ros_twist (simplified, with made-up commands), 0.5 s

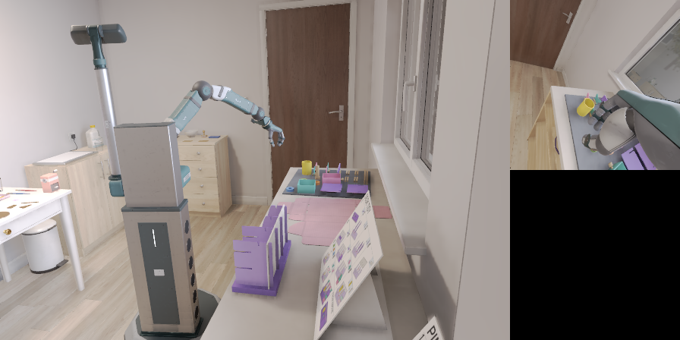R 523 -514 235, 12 0 -99, 55 -84 6, 18, tips 15 30 124, 21 64 125, 4 64 125. Base. Camera -1514 -626 669, 95 11 -28, 10 -99 -5

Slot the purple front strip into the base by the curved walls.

twist: {linear: {x: -0.002, y: -0.001, z: 0.001}, angular: {x: 0.00, y: 0.00, z: 0.00}}
gripper: {position: 0.018}
thumb: {thumb_x: 0.000, thumb_y: 0.000, thumb_z: 0.000}
index: {index_x: 0.000, index_y: 0.000, index_z: 0.000}
middle: {middle_x: 0.000, middle_y: 0.000, middle_z: 0.000}
cmd_vel: {linear: {x: 0.079, y: 0.002}, angular: {z: 0.075}}
